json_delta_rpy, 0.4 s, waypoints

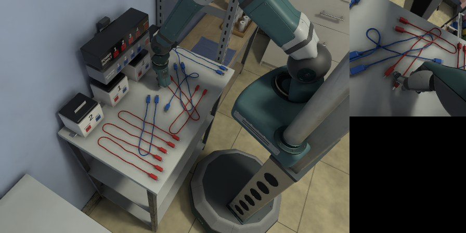R 512 220 19, 63 -4 -78, -78 8 -63, 0, tips 59 54 111, 20 45 119, 5 38 66. Base. Camera -109 656 841, 42 -38 -82, -61 -79 5

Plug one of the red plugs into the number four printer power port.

{"arm": {"position": {"x": 1.4, "y": -0.1, "z": -9.8}, "rotation": {"roll": -0.1, "pitch": -0.2, "yaw": 0.0}, "thumb": {"thumb_x": 0.6, "thumb_y": -0.8, "thumb_z": 0.2}, "index": {"index_x": 0.2, "index_y": -0.5, "index_z": 0.3}, "middle": {"middle_x": 0.0, "middle_y": 2.6, "middle_z": -1.7}}}
